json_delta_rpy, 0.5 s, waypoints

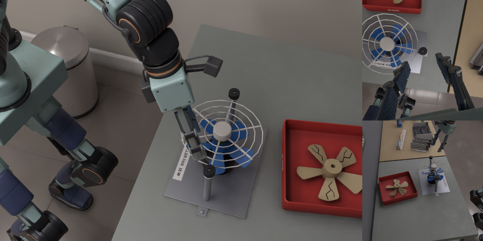R 584 10 227, 34 1 -94, 61 -76 22, 60. Base. Camera 822 -453 1018, -29 50 -82, 86 51 0

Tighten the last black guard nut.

{"arm": {"position": {"x": -8.5, "y": 0.0, "z": 7.9}, "rotation": {"roll": -4.7, "pitch": -4.4, "yaw": 10.6}}, "base": {"forward": 0.1, "left": 0.0, "turn_left": 0.0}}
